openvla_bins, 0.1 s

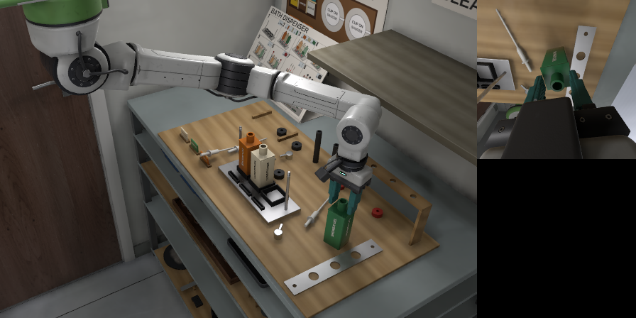R 254 107 1184, -1 79 62, 71 44 -55, 44. Base. Camera 950, 0 -79 -61

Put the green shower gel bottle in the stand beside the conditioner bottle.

128 128 128 128 128 128 119 128 128 128
